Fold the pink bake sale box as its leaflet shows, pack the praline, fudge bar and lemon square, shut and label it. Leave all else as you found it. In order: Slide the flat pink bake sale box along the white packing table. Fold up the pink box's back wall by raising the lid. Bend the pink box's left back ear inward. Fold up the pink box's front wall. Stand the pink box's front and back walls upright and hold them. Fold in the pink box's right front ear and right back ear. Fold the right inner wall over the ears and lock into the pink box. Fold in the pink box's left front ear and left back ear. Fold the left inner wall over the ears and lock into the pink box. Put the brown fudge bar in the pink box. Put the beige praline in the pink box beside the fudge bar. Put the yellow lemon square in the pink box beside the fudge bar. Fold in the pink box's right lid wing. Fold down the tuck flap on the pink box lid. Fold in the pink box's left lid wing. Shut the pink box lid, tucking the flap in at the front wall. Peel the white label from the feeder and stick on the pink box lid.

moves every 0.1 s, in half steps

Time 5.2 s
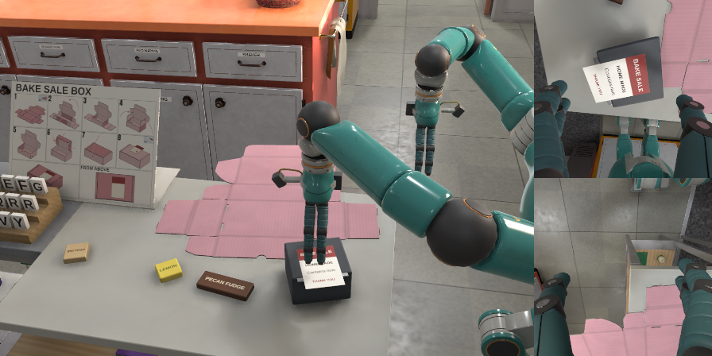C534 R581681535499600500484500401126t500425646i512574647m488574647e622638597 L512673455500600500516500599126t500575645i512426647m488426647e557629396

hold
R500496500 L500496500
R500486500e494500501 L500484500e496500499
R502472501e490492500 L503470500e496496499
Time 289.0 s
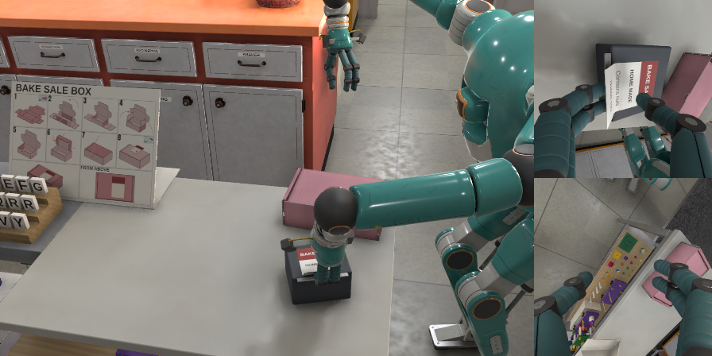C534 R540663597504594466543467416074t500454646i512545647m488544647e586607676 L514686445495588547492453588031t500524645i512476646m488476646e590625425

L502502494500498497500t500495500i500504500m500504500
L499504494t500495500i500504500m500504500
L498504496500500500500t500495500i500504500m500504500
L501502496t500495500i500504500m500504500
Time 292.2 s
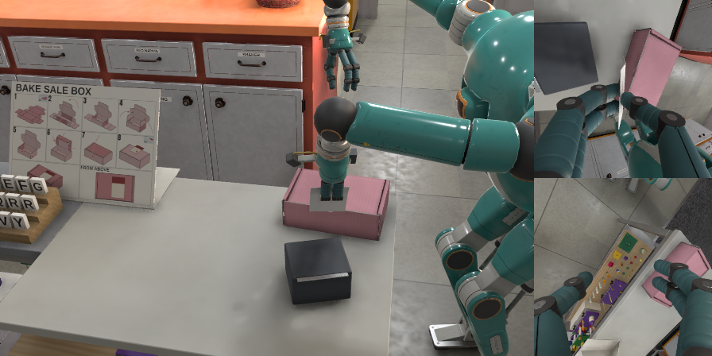C534 R540663597504594466543467416074t500454646i512545647m488544647e586607676 L519661472501588547502453588000t500505645i512491646m488491646e591615426

L534502603500520500500
L532502602500518500500
L534500603500520500500
L532500602502520501500
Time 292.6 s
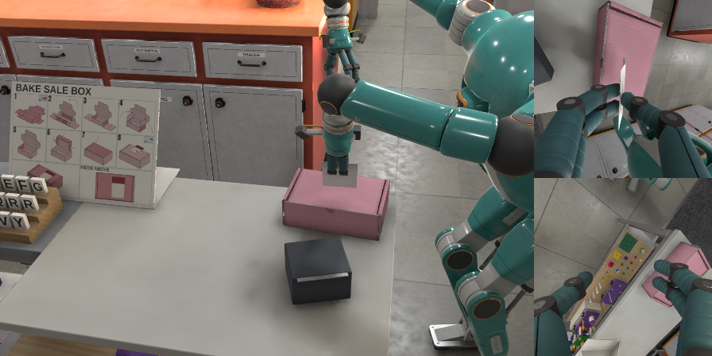C534 R540663597504594466543467416074t500454646i512545647m488544647e586607676 L527661497509589545517454587000t500505645i512491646m488491646e586615430

L530500598502518501500e463498528
L528502591501516498500e462494532
L521502567501514498500
L515502545500510500500
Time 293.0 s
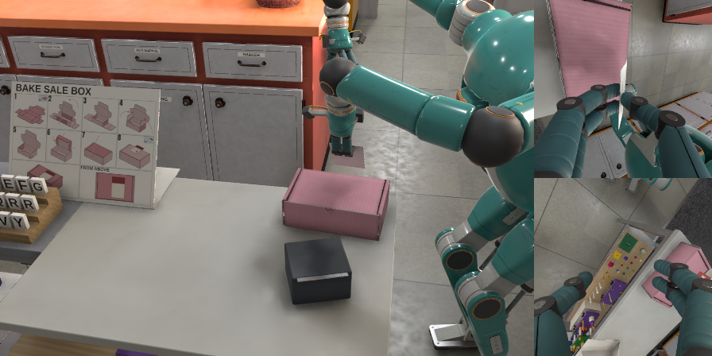C534 R540663597504594466542467416074t500454646i512545647m488544647e586607676 L533661515514588545527453584000t500505645i512491646m488491646e578614436

L506500522
hold
hold
hold
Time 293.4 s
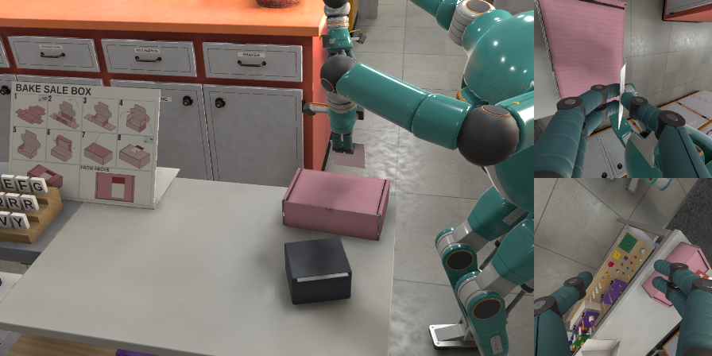C534 R540663597504594466543467416074t500454646i512545647m488544647e586607676 L533661517515588544528453584000t500505645i512491646m488491646e577614437

L502508501
L502520501501502498500
L503536500
L501548496
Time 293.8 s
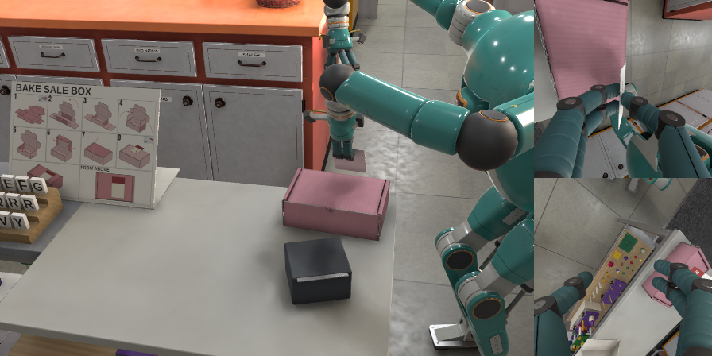C534 R540663597504594466543467416074t500454646i512545647m488544647e586607676 L534667517516588545528453584000t500505645i512491646m488491646e577616437

L497548490502502501500
L494542484
L494538478
L492536477i500507497m500506497
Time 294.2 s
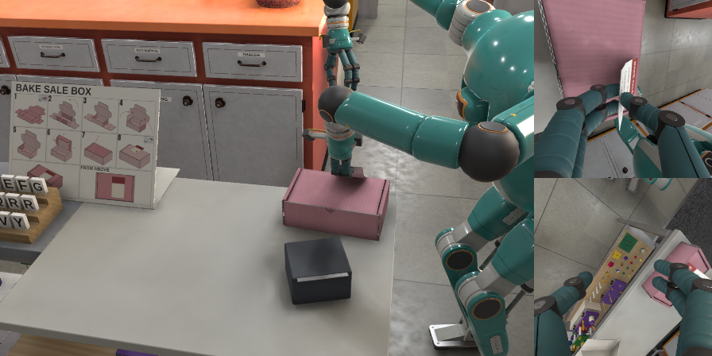C534 R540663597504594466543467416074t500454646i512545647m488544647e586607676 L533676513516588545529452583000t500504645i512491646m488491646e578621436

L492534477
L492532480
L493532485
L495530489
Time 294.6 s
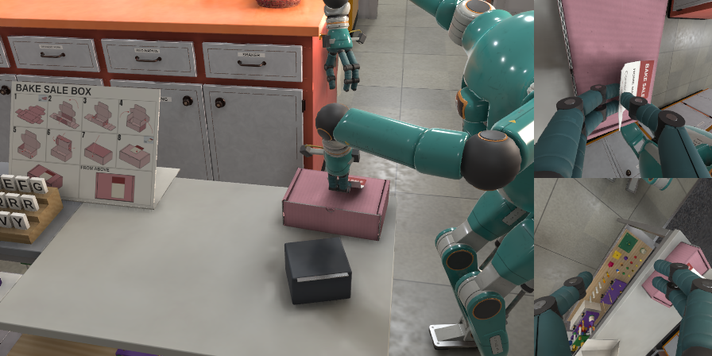C534 R540663597504594466542467416074t500454646i512545647m488544647e586607676 L531683509516588545529452583000t500504645i512491646m488491646e579624434

L497528490
L497526490
L497520493e500500500
L498512496
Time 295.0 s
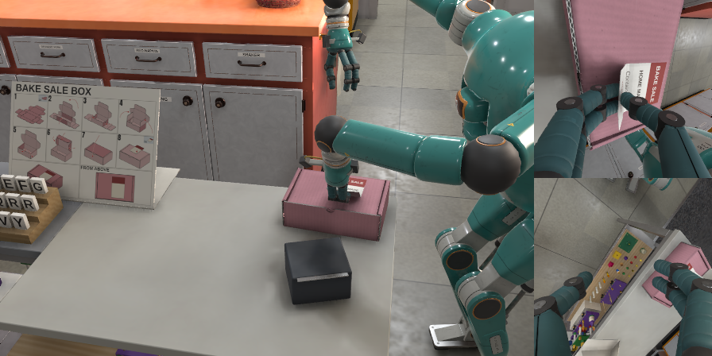C534 R540663597504594466543467416074t500454646i512545647m488544647e586607676 L531688507516588545529452583000t500504645i512491646m488491646e579626434

L498504499
hold
hold
hold
